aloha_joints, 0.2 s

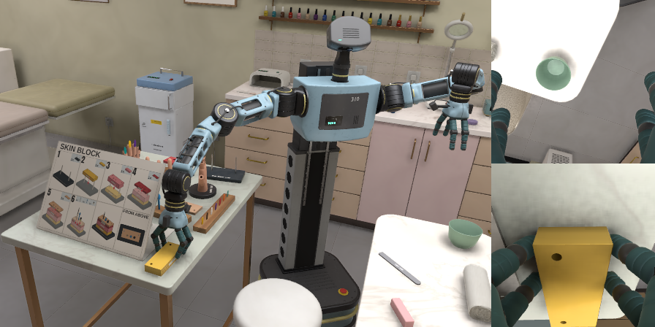R joints 86 73 -122 43 117 -53 -89, 428 -702 20, 17 -12 -98, 60 80 1, 50, tips 19 -33 131, 19 33 131, -19 33 131, -19 -33 131. L joints 123 56 -98 106 -67 104 -144, 424 236 329, 0 0 -100, -97 26 0, 112, tips 19 66 131, 19 -66 131, -19 -66 131, -19 66 131. Torso joints 684. Base. Camera 1523 -791 809, -88 25 -41, 26 96 4
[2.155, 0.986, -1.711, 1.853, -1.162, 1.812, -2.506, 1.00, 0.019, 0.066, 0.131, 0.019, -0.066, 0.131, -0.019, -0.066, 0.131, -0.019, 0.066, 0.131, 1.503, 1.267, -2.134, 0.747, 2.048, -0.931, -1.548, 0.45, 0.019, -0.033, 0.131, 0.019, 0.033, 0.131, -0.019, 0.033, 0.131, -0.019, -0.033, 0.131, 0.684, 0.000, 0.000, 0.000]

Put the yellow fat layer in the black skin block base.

[2.155, 0.985, -1.711, 1.852, -1.162, 1.812, -2.506, 1.00, 0.019, 0.066, 0.131, 0.019, -0.066, 0.131, -0.019, -0.066, 0.131, -0.019, 0.066, 0.131, 1.499, 1.258, -2.133, 0.733, 2.051, -0.941, -1.559, 0.31, 0.019, -0.020, 0.128, 0.019, 0.009, 0.125, -0.019, 0.009, 0.125, -0.019, -0.010, 0.125, 0.684, 0.000, 0.000, 0.000]
